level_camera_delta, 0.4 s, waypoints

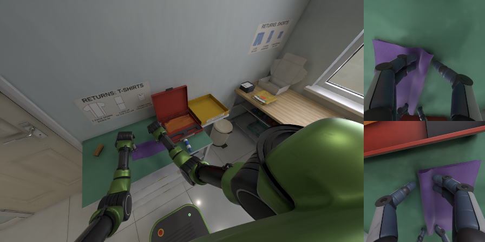R -195 817 533, 0 100 0, 39 0 -92, 32, tips 0 -25 145, 12 24 146, -12 24 146. L -365 817 457, 0 100 0, -51 0 86, 32, tips 0 25 146, 12 -23 146, -12 -24 146. Base. Camera 1615, 0 75 66, 100 0 0

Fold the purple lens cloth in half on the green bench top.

R505502491499500500499t500500501i500499500m500501501 L503502494499500500499t500498499i500501501m500501500 B500500500
